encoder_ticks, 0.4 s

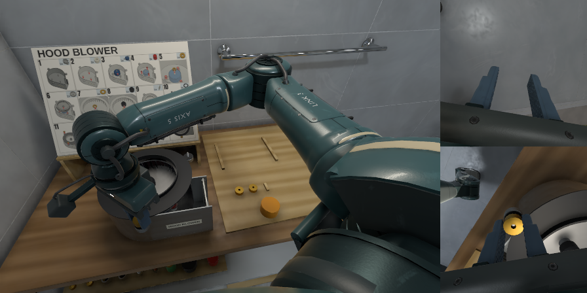R joints 92 30 -93 116 -89 86 156, 371 -65 938, 0 1 -100, 94 34 1, 25. L joints -11 30 -88 28 -66 17 -152, -144 375 396, -42 -10 -90, -75 59 29, 41. Torso joints 376. Base. Head -40 40. Camera 95 -54 1314, 59 -49 -64, -64 -77 0
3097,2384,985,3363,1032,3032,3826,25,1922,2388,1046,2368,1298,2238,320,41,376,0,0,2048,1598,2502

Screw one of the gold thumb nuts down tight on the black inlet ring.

3095,2383,986,3363,1029,3033,3947,14,1923,2388,1045,2369,1297,2237,321,41,376,0,0,2048,1599,2502
